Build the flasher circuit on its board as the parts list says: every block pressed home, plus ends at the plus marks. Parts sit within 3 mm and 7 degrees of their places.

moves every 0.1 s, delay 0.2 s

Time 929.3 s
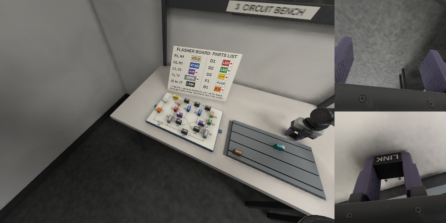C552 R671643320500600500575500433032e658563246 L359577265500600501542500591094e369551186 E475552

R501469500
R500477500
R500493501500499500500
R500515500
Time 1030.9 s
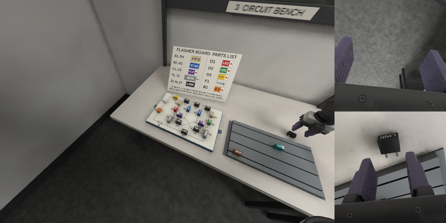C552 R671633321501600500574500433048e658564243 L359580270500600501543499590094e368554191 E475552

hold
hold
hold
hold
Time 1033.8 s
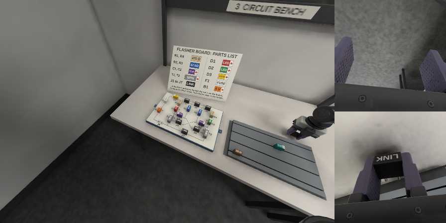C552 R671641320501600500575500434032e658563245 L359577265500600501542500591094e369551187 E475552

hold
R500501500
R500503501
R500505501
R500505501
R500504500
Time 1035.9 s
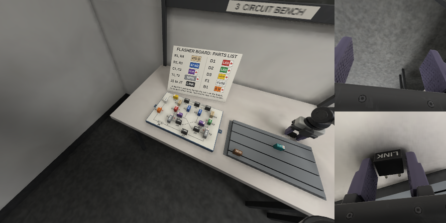C552 R671640320501600500575500434042e658563245 L359577265500600501542500591094e369551187 E475552

R500475499
R500491499
R499506500
R499511500
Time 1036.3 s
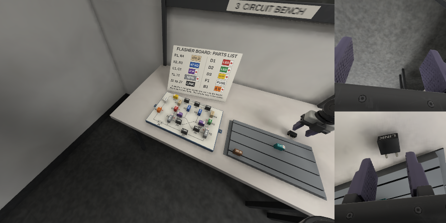C552 R671630319501600500575500434042e659561242 L359576265500600501542499591094e369551187 E475552

hold
R501502500
hold
hold
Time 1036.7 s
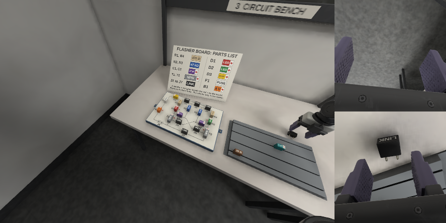C552 R671632319501600500575500434055e659562242 L359576265500600501542500591094e369551187 E475552

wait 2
R500505500500500500492
R500511500
R500518500
R500522500
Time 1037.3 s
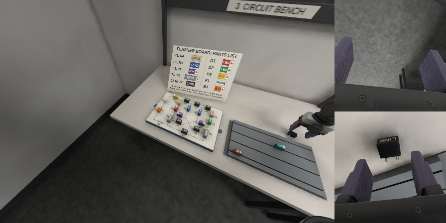C552 R671634320501600500575500434055e659562243 L359576265500600501542500591094e369551187 E475552

R500520500
R500515500
R500508500
R500503500500500500460
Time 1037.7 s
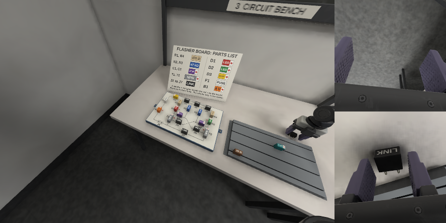C552 R671641320501600500575500434047e658563245 L359576265500600501542500591094e369551187 E475552

R500500500500500500460
R500500500500500500462
hold
R500499500
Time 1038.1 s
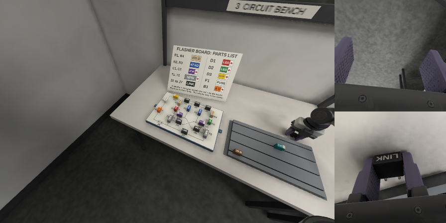C552 R671643320501600500575500434032e658564246 L359576265500600501542500591094e369551187 E475552

R500495499
R499488499
R499477499
R500468500
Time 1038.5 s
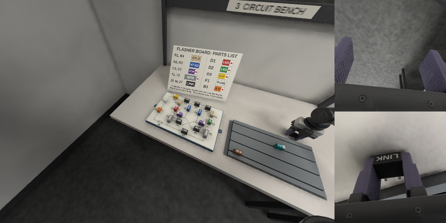C552 R671642320501600500575500434032e658564246 L359576265500600501542500591094e369551187 E475552

R500473501
R501486501
R500509501
R500527500
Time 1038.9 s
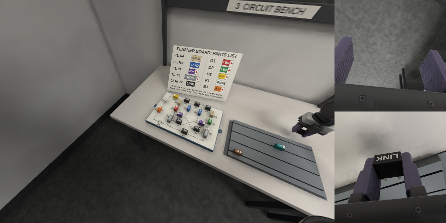C552 R671631319501600500575500434032e659561242 L359576265500600501542499591094e369551187 E475552

R500528500
R500518500
R500508500
hold
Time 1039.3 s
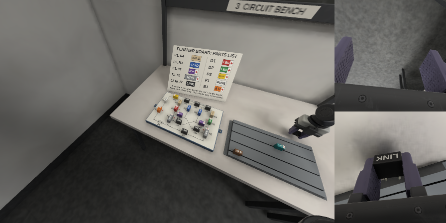C552 R671640320500600500575500434032e658563245 L359576265500600501542500591094e369551187 E475552

hold
hold
R500501500
R500504500
R500505500
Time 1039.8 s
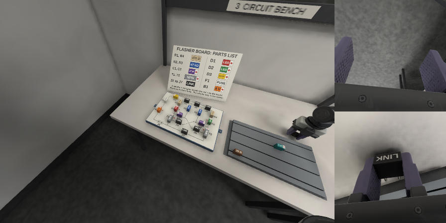C552 R671641320501600500575500434032e658563245 L359576265500600501542500591094e369551187 E475552

R500505500
R501504501
hold
R500500500
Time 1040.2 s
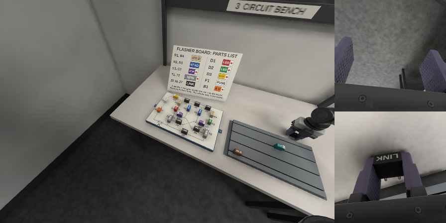C552 R671643320501600500575500434032e658563246 L359576265500600501542500591094e369551187 E475552

hold
hold
R500500500500500500510
hold
hold
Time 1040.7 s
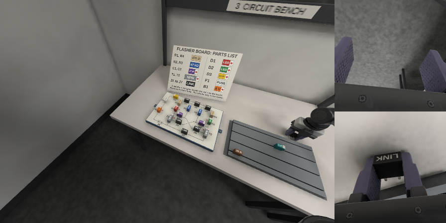C552 R671643320501600500575500434032e658563246 L359576265500600501542500591094e369551187 E475552

hold
R500498500
R500492500e501501495
R500482500e502501493
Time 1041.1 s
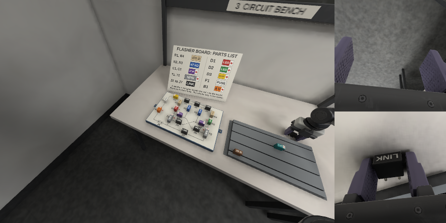C552 R671643320501600500575500434042e658563246 L359576265500600501542500591094e369551187 E475552

R500469500e501495489
R500465500500500500513e501494490
R500476500e500495492
hold
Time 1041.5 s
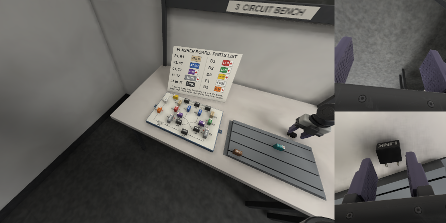C552 R671633320501600500575499434042e659563242 L359577265500600501542500591094e369552187 E475552

R499506499
R499510500
R500508500
hold
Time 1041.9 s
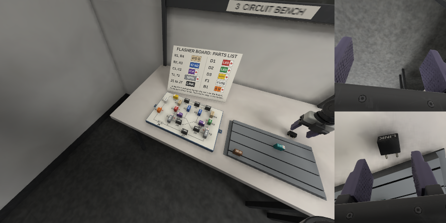C552 R671632319501600500575500434055e659562242 L359576265500600501542500591094e369551187 E475552

hold
hold
R500505500500500500492
R501511500
R501518500
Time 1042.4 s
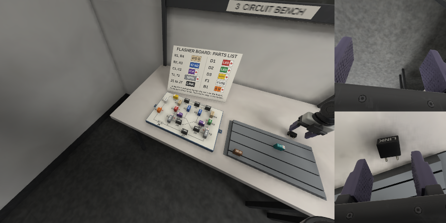C552 R671633320501600500575500434055e659562242 L359576265500600501542500591094e369551187 E475552

R500521500
R499520500
R500515500
R500508500
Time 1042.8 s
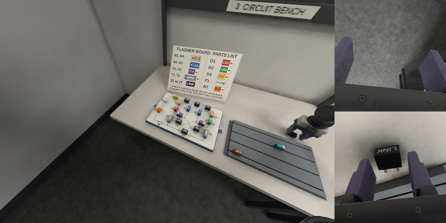C552 R671641320500600500575500434047e658564245 L359576265500600501542500591094e369551187 E475552

R500502500500501500460
R500500500500500500460
R500500500500500500462
R500500500
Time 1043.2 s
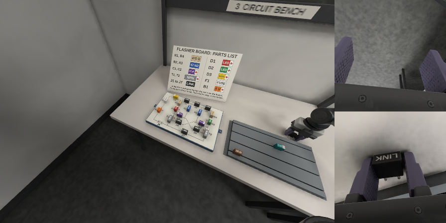C552 R671643320500600500575500433034e658564246 L359576265500600501542500591094e369551187 E475552

R500499500
R500495499
R499488499
R499477499
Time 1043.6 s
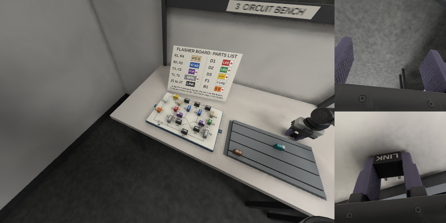C552 R671643319500600500575500434032e658564246 L359576265500600501542500591094e369551187 E475552

R499469500
R500474500
R501487501
R500509501500499500500
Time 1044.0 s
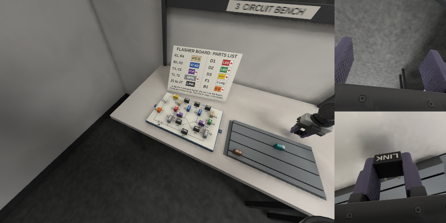C552 R671633319501600500575500434032e659562243 L359576265500600501542500591094e369551187 E475552

R500526501
R500527500
R500518500
R500508500
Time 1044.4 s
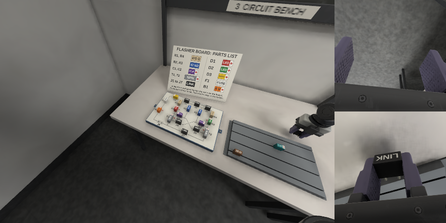C552 R671639320500600500575500434032e658563245 L359576265500600501542500591094e369551187 E475552

hold
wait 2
R500501500
R500504500
R500505501
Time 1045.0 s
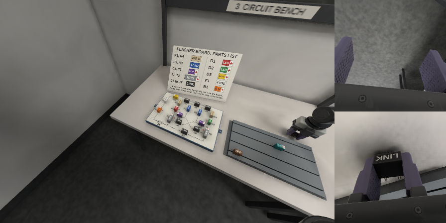C552 R671641320501600500575500434032e658563245 L359576265500600501542500591094e369551187 E475552

R500505501e500504500
hold
R500502500
hold
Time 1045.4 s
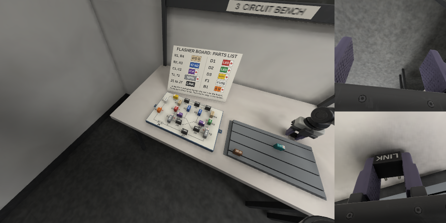C552 R671643320501600500575500434032e658564246 L359576265500600501542500591094e369551187 E475552

hold
R500500500500500500510
hold
hold
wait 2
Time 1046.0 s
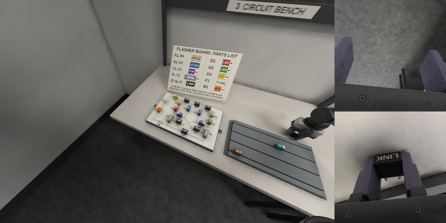C552 R671643320501600500575500434032e658564246 L359576265500600501542500591094e369551187 E475552

hold
R500499500
R500494500
R500486500
R500473499
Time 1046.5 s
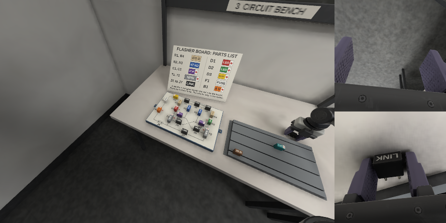C552 R671643320501600500575500434042e658564245 L359576265500600501542500591094e369551187 E475552

R500464500500500500513
R500472500
R500487500
R500503499
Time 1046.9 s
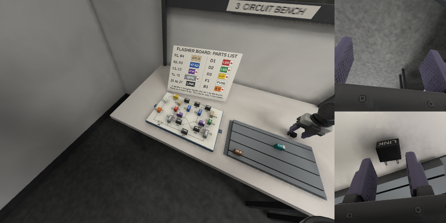C552 R671631320501600500575500434042e659561242 L359576265500600501542500591094e369551187 E475552

R500510499
R500509500
hold
hold
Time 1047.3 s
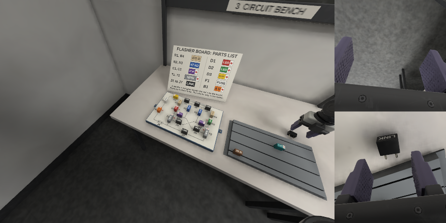C552 R671632319501600500575500434055e659562242 L359576265500600501542500591094e369551187 E475552

hold
R500505500500500500492
R500511501
R500518501
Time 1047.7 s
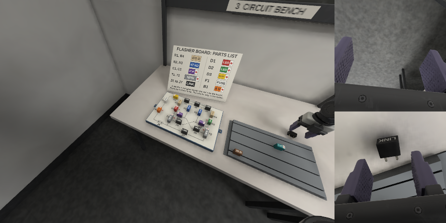C552 R671633320501600500575500434055e659562242 L359576265500600501542500591094e369551187 E475552

R500522500
R500520500
R500515500
R500508500
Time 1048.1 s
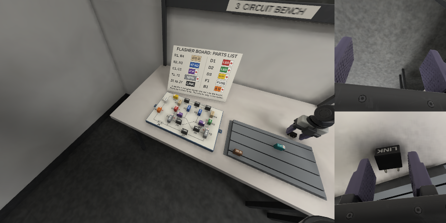C552 R671640320500600500575500434047e658563245 L359576265500600501542500591094e369551187 E475552

R500502500500501500460
R500500500500501500460
R500500500500500500462
hold
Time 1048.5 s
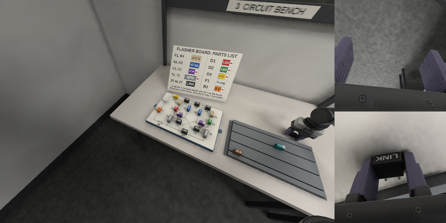C552 R671643320500600500575500434033e658564246 L359576265500600501542500591094e369551187 E475552

R500499500
R499495499
R499488499
R499477499e502499491
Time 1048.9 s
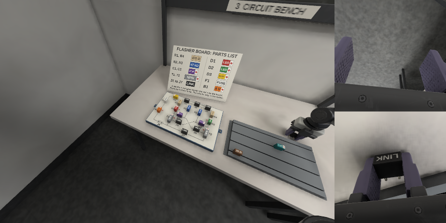C552 R671643320500600500575500434032e658564246 L359576265500600501542500591094e369551187 E475552

R500469499
R500473500
R501487501
R501509501
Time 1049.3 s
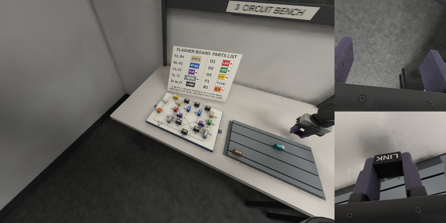C552 R671633319501600500575500434032e659563242 L359577265500600501542500591094e369551186 E475552

R500526500
R500528500
R500518500
R500508500
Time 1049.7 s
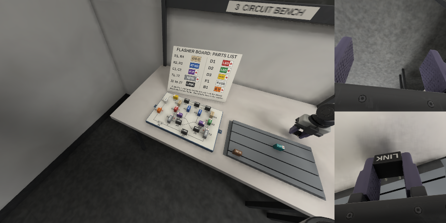C552 R671640319500600500575500434032e659564244 L359577265500600501542500591094e369551186 E475552

hold
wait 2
R500501500
R501503501
R501505501
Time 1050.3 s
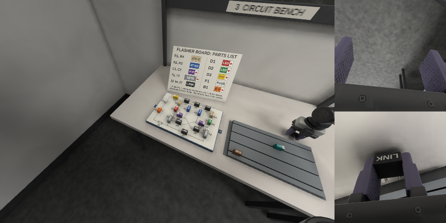C552 R671642319500600500575500434032e658565245 L359577265500600501542500591094e369551186 E475552

R500505501
R500504500
hold
hold
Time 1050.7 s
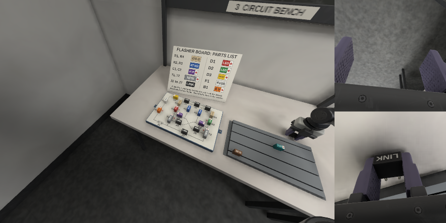C552 R671644320500600500575500434032e658565246 L359577265500600501542500591094e369551186 E475552

R500500500500500500510
hold
hold
hold
hold
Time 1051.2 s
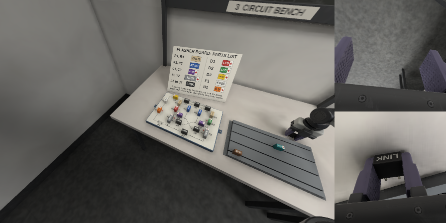C552 R671644320500600500575500434032e658565246 L359577265500600501542500591094e369551186 E475552

R500495500
R500489500
R500476500
R500464500500500500513
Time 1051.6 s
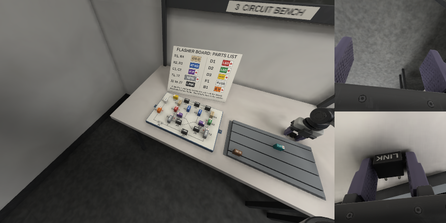C552 R671643320500600500575500434042e658565245 L359577265500600501542500591094e369551186 E475552

R500468499
R499483499
R499500500
R499509500
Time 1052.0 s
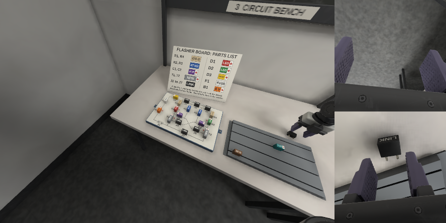C552 R671632320501600500575500434042e659562242 L359577265500600501542499591094e369551186 E475552

R500510500
hold
hold
hold
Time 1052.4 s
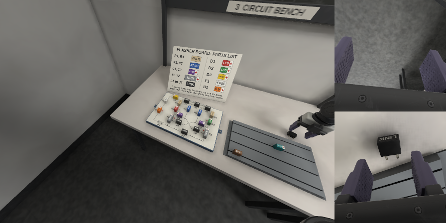C552 R671633319500600500575500434055e659562243 L359577265500600501542500591094e369551186 E475552

R500505500500500500492
R501511501
R501518501
R500521500
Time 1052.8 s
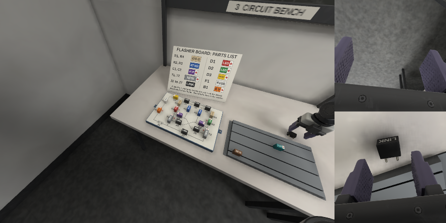C552 R671635319500600500575500434055e659563243 L359577265500600501542500591094e369551186 E475552

R500520500
R500515500
R500508500
R500503500500500500460
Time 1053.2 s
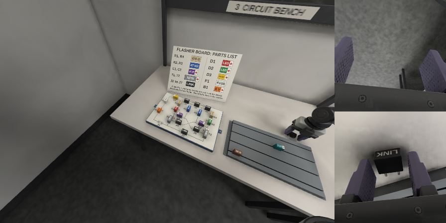C552 R671643320500600500575500434047e658564246 L359577265500600501542500591094e369551186 E475552

R500500500500500500460
R500500500500500500460
hold
hold
R500500500500500500460
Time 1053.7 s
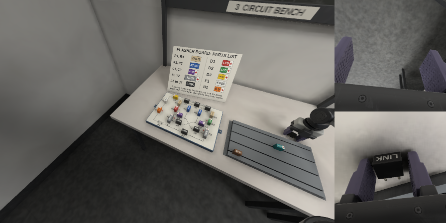C552 R671644320500600500575500434045e658564246 L359577265500600501542500591094e369551186 E475552

hold
hold
R500499500
R499494499e501502495
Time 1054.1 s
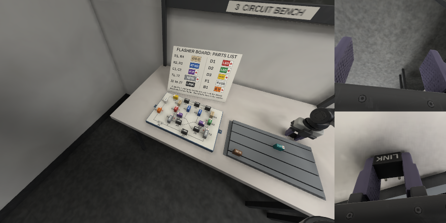C552 R671644320500600500575500434032e658564246 L359577265500600501542500591094e369551186 E475552

R499488499
R499477499
R500469499
R500473500
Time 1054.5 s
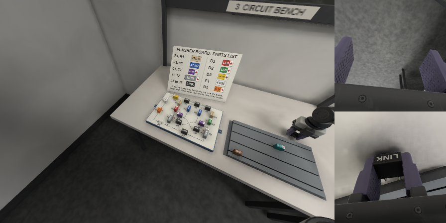C552 R671639319500600500575500434032e659564244 L359577265500600501542500591094e369551186 E475552

R500487501500500500500
R500509501
R500526500
R500528500
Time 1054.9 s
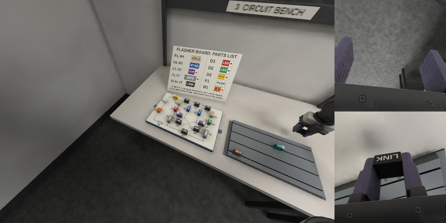C552 R671633319501600500575500434032e659563242 L359577265500600501542499591094e369551186 E475552

R500519500
R500508500
R501502500
hold
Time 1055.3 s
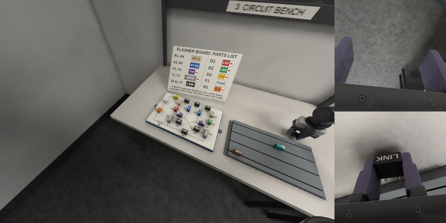C552 R671642320500600500575500434032e658564245 L359577265500600501542500591094e369551187 E475552

hold
hold
R500502501
R500505501
R500505501
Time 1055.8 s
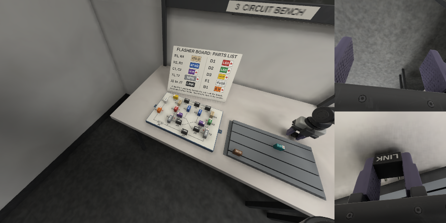C552 R671642319501600500575500434032e658564245 L359577265500600501542500591094e369551186 E475552

R500504500
R500503500
hold
hold
